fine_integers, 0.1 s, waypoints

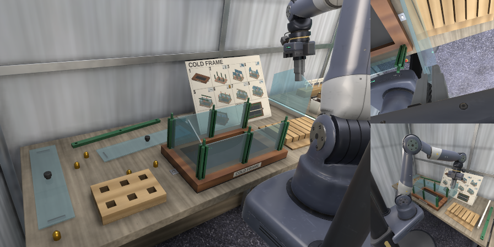R 357 -242 266, -30 0 -96, -2 -100 1, 3. Base. Camera -154 569 504, 74 -49 -46, -53 -85 6
35712,-24198,26603,31011,-308,-4686,340,0,0,0

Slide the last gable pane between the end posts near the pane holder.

35961,-19601,28376,31157,-1103,-4685,35,2,14,-2
